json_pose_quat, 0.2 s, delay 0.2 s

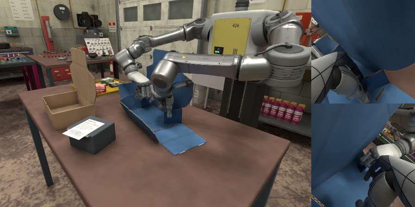R 603 -48 72, -3 14 -99, -21 97 14, 31, tips 14 18 124, 16 83 125, 6 47 80, -11 44 71. L 568 86 42, -12 8 -99, 41 91 3, 0, tips 19 -43 121, 20 -57 122, 7 -48 68, -11 -46 60. Base. Camera 989 640 383, -50 -78 -38, -84 54 1
{"right": {"position": [0.603, -0.048, 0.072], "rotation": [0.005, 0.104, -0.992, -0.071], "gripper": 0.031, "thumb": [0.014, 0.018, 0.124], "index": [0.016, 0.083, 0.125], "middle": [0.006, 0.047, 0.080], "ring": [-0.011, 0.044, 0.071]}, "left": {"position": [0.568, 0.086, 0.042], "rotation": [0.065, -0.209, -0.975, -0.029], "gripper": 0.000, "thumb": [0.019, -0.043, 0.121], "index": [0.020, -0.057, 0.122], "middle": [0.007, -0.048, 0.068], "ring": [-0.011, -0.046, 0.060]}, "base": [0.000, 0.000, 0.000]}

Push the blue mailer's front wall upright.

{"right": {"position": [0.660, -0.015, 0.098], "rotation": [0.009, 0.066, -0.978, -0.197], "gripper": 0.028, "thumb": [0.014, 0.018, 0.123], "index": [0.016, 0.081, 0.124]}, "left": {"position": [0.565, 0.087, 0.029], "rotation": [0.066, -0.208, -0.975, -0.032], "thumb": [0.022, -0.071, 0.108], "index": [0.025, -0.034, 0.107]}}
